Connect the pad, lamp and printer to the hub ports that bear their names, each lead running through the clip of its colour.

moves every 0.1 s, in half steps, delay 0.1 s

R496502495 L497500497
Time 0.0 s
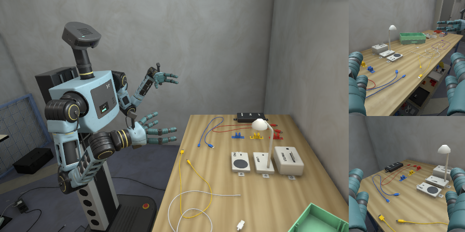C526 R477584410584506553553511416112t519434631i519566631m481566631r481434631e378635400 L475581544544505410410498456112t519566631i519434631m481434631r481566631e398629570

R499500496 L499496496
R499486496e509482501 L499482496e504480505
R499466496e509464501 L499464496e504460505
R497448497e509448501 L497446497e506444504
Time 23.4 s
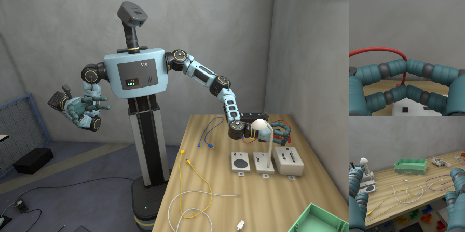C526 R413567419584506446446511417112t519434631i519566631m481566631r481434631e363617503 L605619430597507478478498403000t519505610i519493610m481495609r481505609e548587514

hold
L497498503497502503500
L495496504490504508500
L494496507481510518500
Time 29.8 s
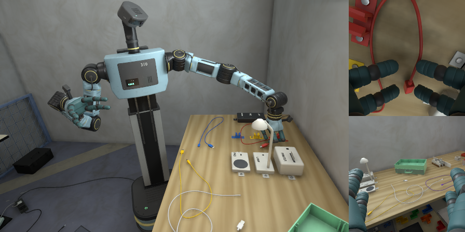C526 R413567419584506446446511417112t519434631i519566631m481566631r481434631e363617503 L599647458500600500513500401018t519517609i519483609m481483609r481517609e558572520

L498498501
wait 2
Lt500499500i500501500m500501500r500499500
L496498501501504493500t500499499i500502499m500502499r500498499
L496498500505508485500t500496498i500505497m500506497r500494497
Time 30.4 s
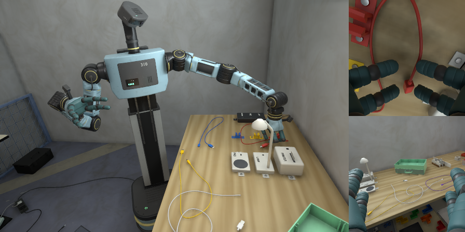C526 R413567419584506446446511417112t519434631i519566631m481566631r481434631e363617503 L599647458500600500513500401018t519517609i519483609m481483609r481517609e558572520

L494498496511514474500t500499499i500502499m500502499r500498499
L493498492515518468500t500496498i500505497m500505497r500495497
L492500490516520465500t500500501i500500501m500500501r500500501
L494502491516520465500t500498499i500503499m500504499r500496499
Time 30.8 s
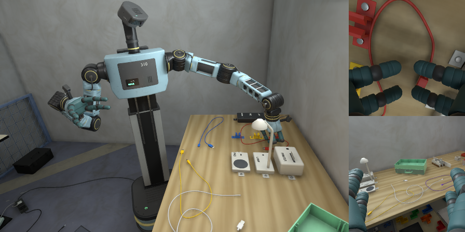C526 R413567419584506446446511417112t519434631i519566631m481566631r481434631e363617503 L599647457509599504508503400013t519515608i519486607m481487607r481513607e558572520

L499508496511516474500t500501502i500498503m500498503r500502503
L502510499506510483500i500498502m500498502r500502502
L503512501
L501512502
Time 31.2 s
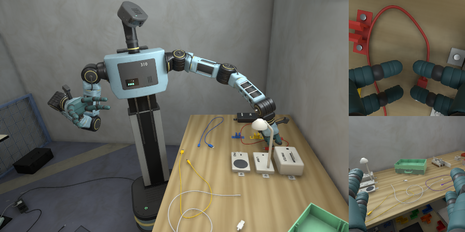C526 R413567419584506446446511417112t519434631i519566631m481566631r481434631e363617503 L599648456528595510498511401011t519514609i519487608m481487608r481513608e558572519

L499508503502500499500m500499500
hold
hold
hold
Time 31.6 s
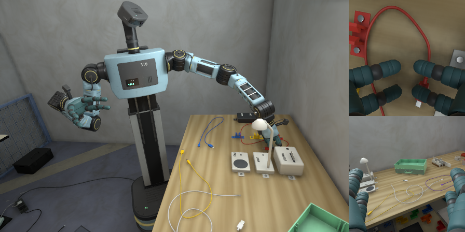C526 R413567419584506446446511417112t519434631i519566631m481566631r481434631e363617503 L600650456530595510498512401013t519515609i519486609m481486609r481514609e557573519

hold
hold
Lr500501500
hold
L498494501
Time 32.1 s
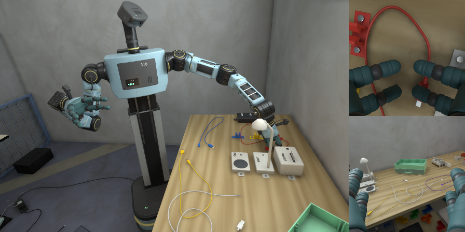C526 R413567419584506446446511417112t519434631i519566631m481566631r481434631e363617503 L600650456530595511498512401013t519515609i519486609m481486609r481514609e557573519

L498488501
L500480500496502501500
L500476500494504507500
L502478495488508513500
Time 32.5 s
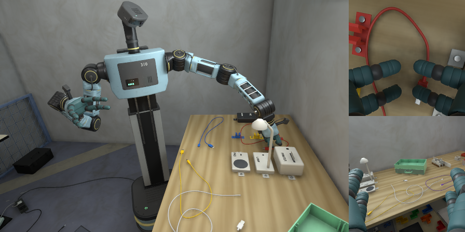C526 R413567419584506446446511417112t519434631i519566631m481566631r481434631e363617503 L600648456529595510497511401013t519515609i519486609m481486609r481515609e558573519

L504484490481510523500
L505488485476514527500
L507490484473516530500
L507492484471516531500
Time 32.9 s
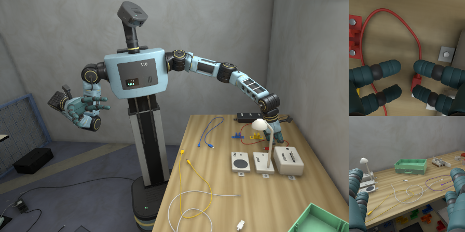C526 R413567419584506446446511417112t519434631i519566631m481566631r481434631e363617503 L600646453518598498490500400013t519515609i519486609m481486609r481515609e559571521

L509492484471516531500
L506492487476514525500
L504494490480510519500
hold
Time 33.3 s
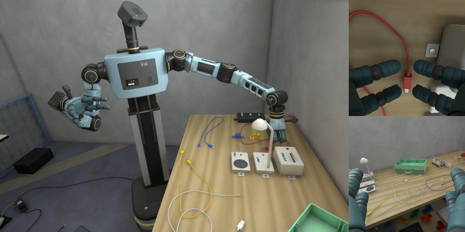C526 R413567419584506446446511417112t519434631i519566631m481566631r481434631e363617503 L601645450500599483483483403013t519515609i519486609m481486609r481515609e559572522

L499496498493502505500
hold
hold
hold
hold
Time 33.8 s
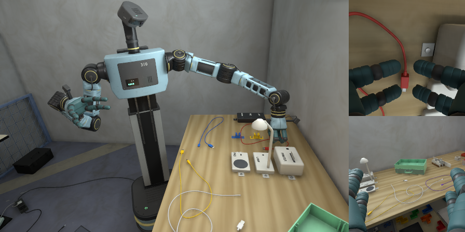C526 R413567419584506446446511417112t519434631i519566631m481566631r481434631e363617503 L602644450496598479482479404013t519515609i519486609m481486609r481515609e559572521

hold
L493498503502502499500t500503500i500496500m500496500r500503500
L486500503504502500500
L474500506506504500500t500503500
L462500507508504499500
L450500509510506498500
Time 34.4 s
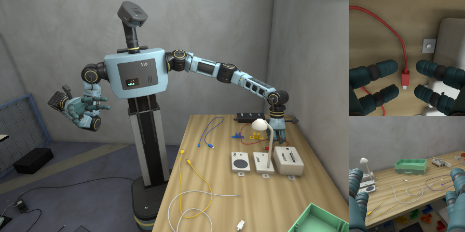C526 R413567419584506446446511417112t519434631i519566631m481566631r481434631e363617503 L599645450496598481481481404019t519518609i519482609m481482609r481517609e559572522

L442500511510506498500
L442500511510506498500
L447502508510506498500
L460500508508504499500
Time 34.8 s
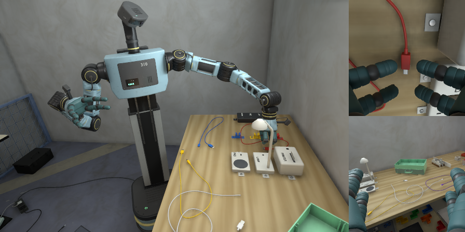C526 R413567419584506446446511417112t519434631i519566631m481566631r481434631e363617503 L590645452497599487477487404020t519518609i519482609m481482609r481518609e560571526

L472500505506504500500
L484498504
hold
L496498501
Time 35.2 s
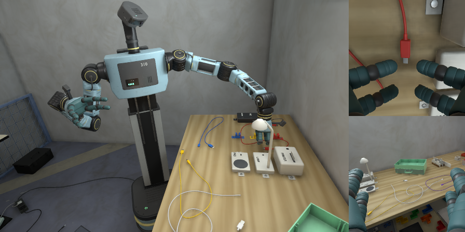C526 R413567419584506446446511417112t519434631i519566631m481566631r481434631e363617503 L586645452498600491475490404020t519518609i519482609m481482609r481518609e561571527

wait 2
L498506501
L498514501
L499528503
L499536503
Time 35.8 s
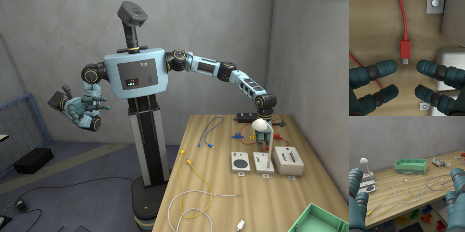C526 R413567419584506446446511417112t519434631i519566631m481566631r481434631e363617503 L586647452497600491475490404020t519518609i519482609m481482609r481518609e560571527

L499538503
L497534503
L496526501
L498518501
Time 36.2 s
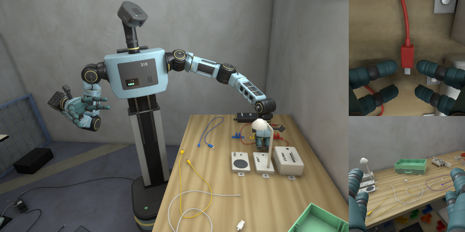C526 R413567419584506446446511417112t519434631i519566631m481566631r481434631e363617503 L586653452497600491475490404020t519518609i519482609m481482609r481518609e559574525

hold
hold
L498502501i500500501
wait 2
L498500501t500495500i500504501m500504501r500495500
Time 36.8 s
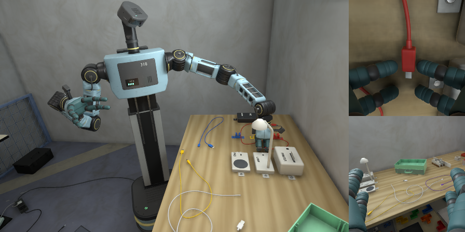C526 R413567419584506446446511417112t519434631i519566631m481566631r481434631e363617503 L586655453498600491475490404019t519518609i519482608m481482608r481518609e559575524

L498498501
Lt500495500i500504501m500504501r500495500
Lt500495500i500504501m500504501r500495500
Lt500500499i500499500m500505500r500495500
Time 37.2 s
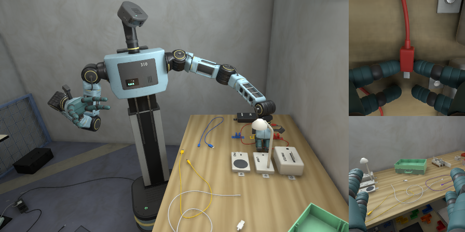C526 R413567419584506446446511417112t519434631i519566631m481566631r481434631e363617503 L586655452498600491475490404012t519514610i519486609m481486609r481513609e559575524

Lt500501499m500505500r500495500
Lt500501499m500505500r500495500
Lm500505500r500495500
Lm500505500r500496500
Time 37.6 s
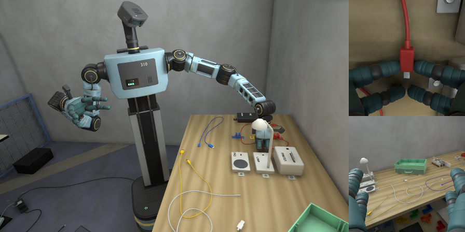C526 R413567419584506446446511417112t519434631i519566631m481566631r481434631e363617503 L586655452497600491475490404013t519514609i519485608m481491609r481508609e559574524

Lt500498499i500502499m500501498r500499498
Lt500496497i500505497m500503496r500497496
Lt500495497i500508496m500506494r500494494
L496496501
L491494504t500496498i500507496r500494496
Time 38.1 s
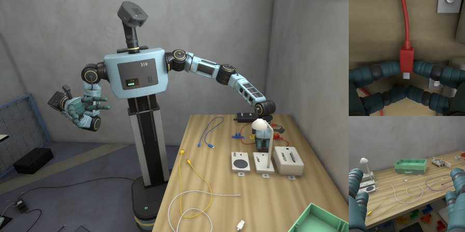C526 R413567419584506446446511417112t519434631i519566631m481566631r481434631e363617503 L586655452497600491475490404010t519513608i519487608m481493608r481506608e559574525

L480494508
L467494515m500506496
L456496520500498500500t500495497
L448496521
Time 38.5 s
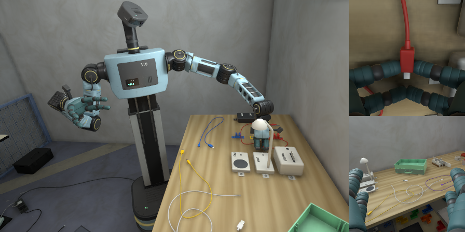C526 R413567419584506446446511417112t519434631i519566631m481566631r481434631e363617503 L584654453498600491475490404009t519513608i519487608m481494607r481505607e560574527

L446498522
L446498522
L446498522
L448498521
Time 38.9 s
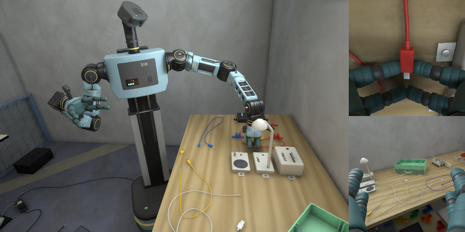C526 R413567419584506446446511417112t519434631i519566631m481566631r481434631e363617503 L575654457498600490476490403009t519512608i519487608m481494607r481505607e561572532

L455500518
L467502513
L481502507500498500500
L491500504
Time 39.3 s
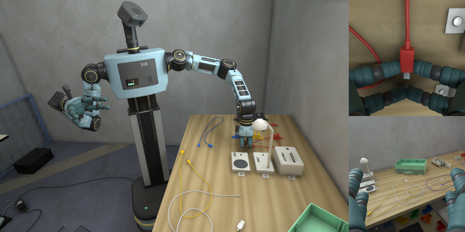C526 R413567419584506446446511417112t519434631i519566631m481566631r481434631e363617503 L568654459498600490476490403009t519512608i519487608m481494607r481505607e562570536

hold
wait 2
Lt500498499i500503498m500503498r500497498
Lt500499500i500499500m500499500r500499500
Lt500502500i500498500m500498500r500502500
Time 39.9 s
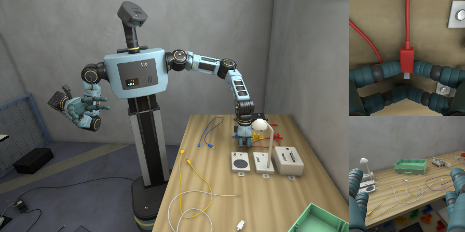C526 R413567419584506446446511417112t519434631i519566631m481566631r481434631e363617503 L566654460498600491477490403010t519513608i519487608m481494608r481505608e562570536

Lt500504500i500496500m500496500r500504500
Lt500507500i500494500m500490500r500511500
Lt500507500i500494500r500511500
Lt500503501i500497501m500492501r500509501
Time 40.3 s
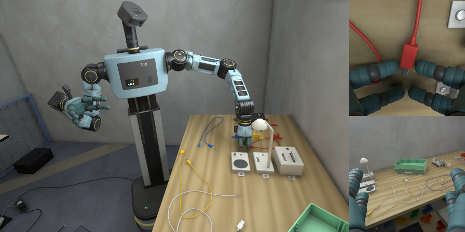C526 R413567419584506446446511417112t519434631i519566631m481566631r481434631e363617503 L566654460498600491477490403017t519516608i519483608m481490608r481509608e562570536

Li500500501
hold
Lt500499500
Li500501500
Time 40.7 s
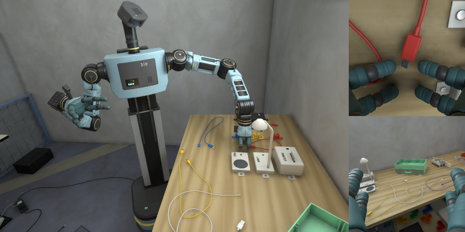C526 R413567419584506446446511417112t519434631i519566631m481566631r481434631e363617503 L566654460498600491477490403022t519519609i519481609m481482609r481518609e562570536

hold
hold
L499494503
L499488503
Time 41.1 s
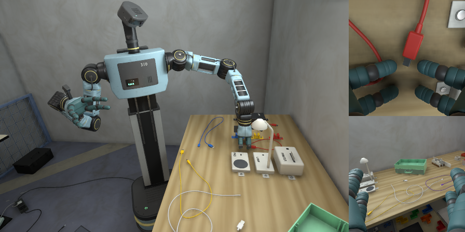C526 R413567419584506446446511417112t519434631i519566631m481566631r481434631e363617503 L566654460498600491477490403021t519519609i519481609m481482609r481518609e562570536

L501478502
L506472500
L520468496502500499500
L536468492
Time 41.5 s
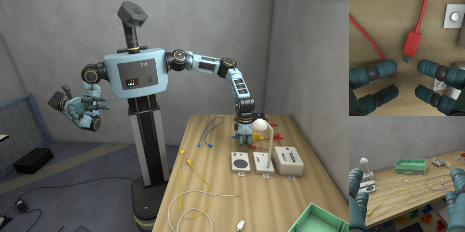C526 R413567419584506446446511417112t519434631i519566631m481566631r481434631e363617503 L567652460498600490477490403021t519519609i519481609m481482609r481518609e562569537

L548468490504498500500
L551470488504498500500
L546474490
L534480493504498499500
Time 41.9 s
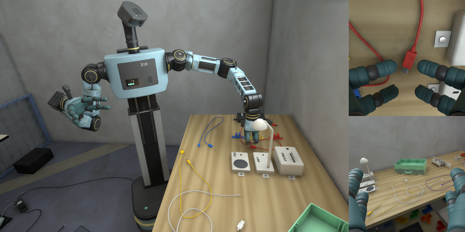C526 R413567419584506446446511417112t519434631i519566631m481566631r481434631e363617503 L575646458497600493477492403021t519519609i519481609m481482609r481518609e562568535

L520486496
hold
hold
hold
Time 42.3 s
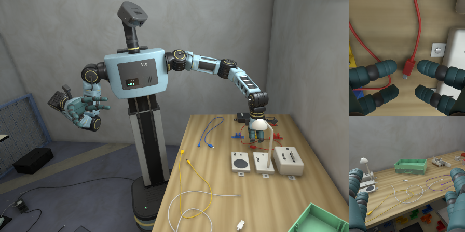C526 R413567419584506446446511417112t519434631i519566631m481566631r481434631e363617503 L579644457498600494478494403021t519519609i519481609m481482609r481518609e562569533

L503502497497504499500
L508506493494512500500
L517514484490522502500
L524520480486530503500
L525526477484532504500
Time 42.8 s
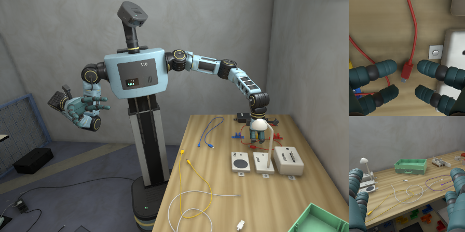C526 R413567419584506446446511417112t519434631i519566631m481566631r481434631e363617503 L580645456498600492475492404021t519519609i519481609m481482609r481518609e562569532

L522530480486528503500
L514534488490520502500
L509534494
L501528497
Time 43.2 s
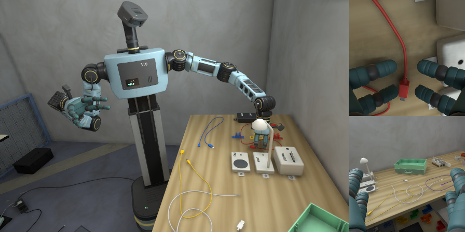C526 R413567419584506446446511417112t519434631i519566631m481566631r481434631e363617503 L584650452493599485458483411021t519519609i519481609m481482609r481518609e560573528

L500520500
hold
hold
Lm500499501
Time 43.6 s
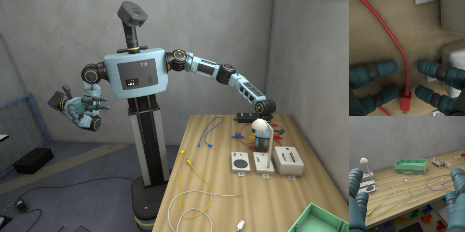C526 R413567419584506446446511417112t519434631i519566631m481566631r481434631e363617503 L585654452493598484456483412021t519519609i519482608m481482608r481518609e559575527

hold
Li500499502m500498502
hold
L498502501501500504500t500495500i500504501m500504501r500495500
L498502501504502509500
L498500501505502513500t500495500i500504501m500504501
Lt500495500i500504501m500504501r500495500
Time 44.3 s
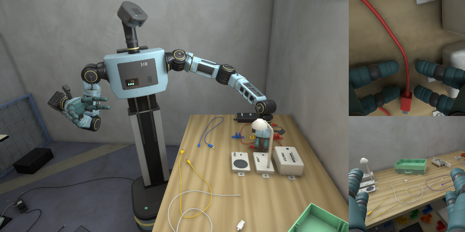C526 R413567419584506446446511417112t519434631i519566631m481566631r481434631e363617503 L585654452491599485456483412014t519516609i519485608m481485608r481515609e559575525

Lt500495500i500504502m500505501r500495501
Lt500495500m500505500
Lt500495500i500504502m500505500r500495501
Lt500495500i500504501m500505500r500495500
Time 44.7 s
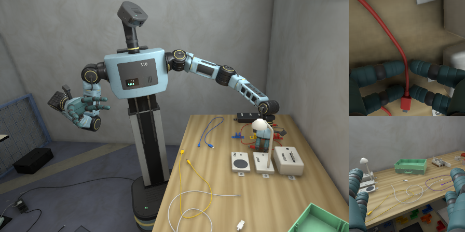C526 R413567419584506446446511417112t519434631i519566631m481566631r481434631e363617503 L585655452487598487456483412004t519510609i519490608m481490609r481510609e558576523

Lt500495500i500504501m500501500r500500499
Lt500494500i500504501m500500499
Lt500497497i500504498m500506496r500494496
Lt500492492i500511491m500513490r500486490
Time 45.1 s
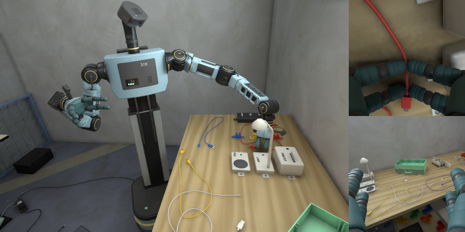C526 R413567419584506446446511417112t519434631i519566631m481566631r481434631e363617503 L585654452487598487456482412000t519506611i519492610m481491610r481510610e558576523

Lt500489488i500517484m500518484r500481484
Lt500488488i500518484m500519483r500481483
Lt500489490i500516486m500518484
Lr500482484
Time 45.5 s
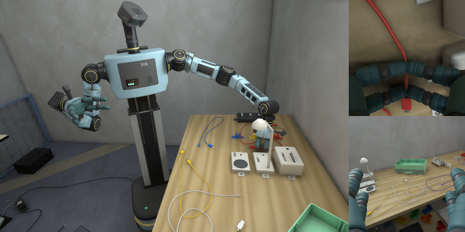C526 R413567419584506446446511417112t519434631i519566631m481566631r481434631e363617503 L585655452487598487456483412000t519505608i519494607m481493609r481507609e558576523

Lt500491493i500514489m500516486r500483486
Lt500492494i500512491m500513489r500487490
Li500512490m500514488r500487489
Lt500491493i500513489r500486488
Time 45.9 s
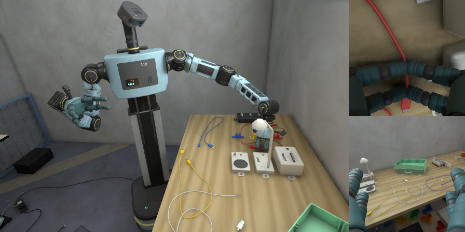C526 R413567419584506446446511417112t519434631i519566631m481566631r481434631e363617503 L585654452487598487456482412000t519505608i519494607m481494608r481505608e558576523

Lm500515487
Lt500490492i500514488m500515486r500485487
Lm500516486
Lt500490491i500515487m500516485r500484486
hold
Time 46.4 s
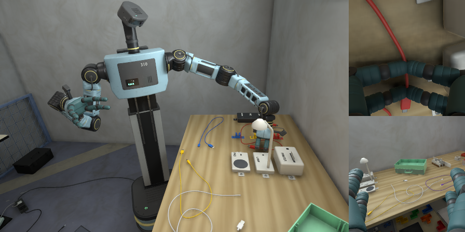C526 R413567419584506446446511417112t519434631i519566631m481566631r481434631e363617503 L585654452487598487456482412000t519505608i519494607m481494608r481505608e558576523

hold
L498496501
L498492501
L498482501
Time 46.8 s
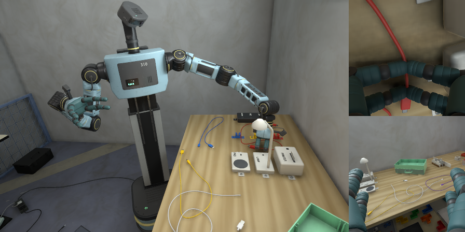C526 R413567419584506446446511417112t519434631i519566631m481566631r481434631e363617503 L585654452487598487456482412000t519505608i519494607m481494609r481505608e558576523

L499470503
L499458503496500500500
L498450501487498501500
L497450499477496503500
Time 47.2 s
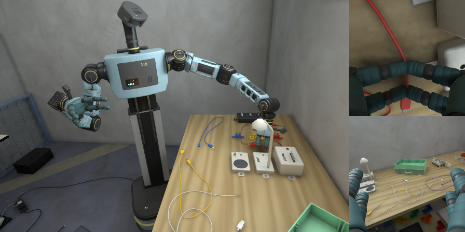C526 R413567419584506446446511417112t519434631i519566631m481566631r481434631e363617503 L585651452487598486456482412000t519505608i519494607m481494609r481505608e559574525

L499454496465494503500
L499460492452492504500r500484485
L500464489443492503500
L500466485439492503500
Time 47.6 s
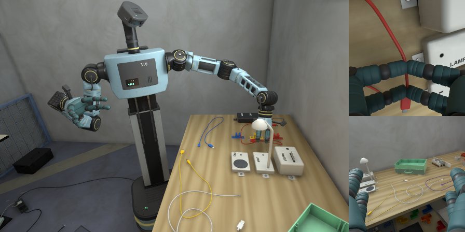C526 R413567419584506446446511417112t519434631i519566631m481566631r481434631e363617503 L585643450486594469459466415000t519505608i519494607m481494609r481505608e562569535

L501466482437490499500
L502464478436490498500
L506462476438490495500
L508458471442492489500
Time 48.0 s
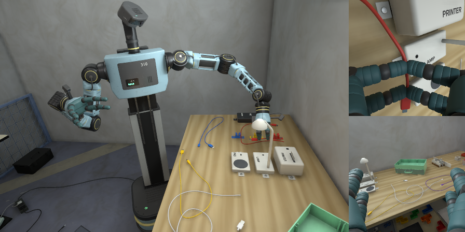C526 R413567419584506446446511417112t519434631i519566631m481566631r481434631e363617503 L585637447488578438464439430000t519505608i519495607m481494609r481505608e563564545

L513458467446490483500
L516456459454490476500
L521456457459488467500
L525456455470486458500
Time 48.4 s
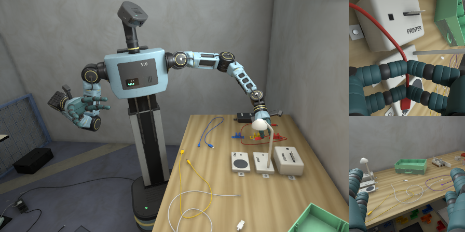C526 R413567419584506446446511417112t519434631i519566631m481566631r481434631e363617503 L587630441497555417461422450000t519505608i519495607m481494609r481505608e563563549

L530460458481482452500
L533462463492476447500
L531466470500472446500e504498473
L530472479506468446500e503498471
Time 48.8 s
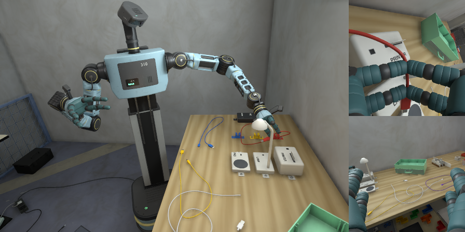C526 R413567419584506446446511417112t519434631i519566631m481566631r481434631e363617503 L592624434514543411448426457000t519505608i519495607m481494609r481505608e563567548

L527478487513466447500
L525480492515462451500
L522482495516460453500
L520484496514458454500
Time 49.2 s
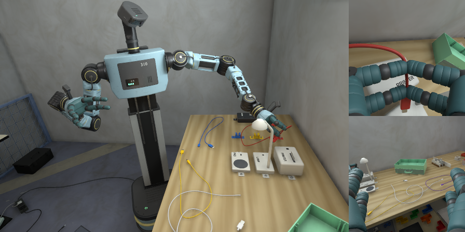C526 R413567419584506446446511417112t519434631i519566631m481566631r481434631e363617503 L599619430546537419437449441000t519505608i519495607m481494609r481505608e563567544

L518484497512456454500
L516486498512456454500
L514484498510454455500
L513486499510454455500
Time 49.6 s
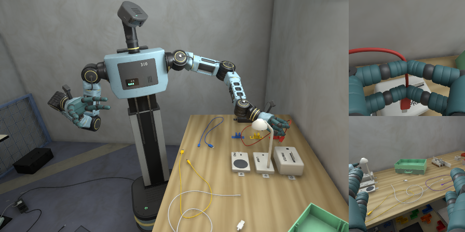C526 R413567419584506446446511417112t519434631i519566631m481566631r481434631e363617503 L602617430569529434441468425000t519505608i519495607m481494609r481505608e561574537

L511488500509454458500
L509496501508458460500
L506504500506464467500
L504514500503474475500
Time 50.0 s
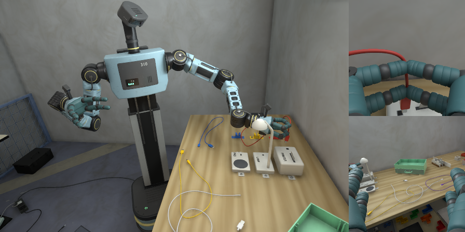C526 R413567419584506446446511417112t519434631i519566631m481566631r481434631e363617503 L606615430590510458459488409000t519505608i519495607m481494609r481505608e555583525

L501520502502484484500
L499520503501492491500
L499516503
L499510503
